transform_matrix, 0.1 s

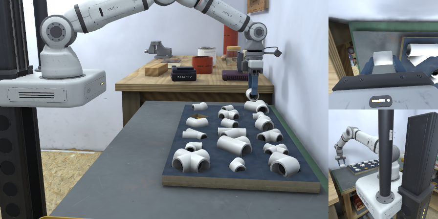R 761 168 85, 0 0 -100, 10 -100 0, 52. Base. Camera 605 -1231 349, -13 96 -24, 99 13 -1
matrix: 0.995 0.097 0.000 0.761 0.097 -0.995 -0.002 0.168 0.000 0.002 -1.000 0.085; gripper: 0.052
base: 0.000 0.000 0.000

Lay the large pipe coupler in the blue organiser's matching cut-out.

matrix: 0.989 0.146 0.000 0.740 0.146 -0.989 -0.002 0.142 -0.001 0.002 -1.000 0.119; gripper: 0.042
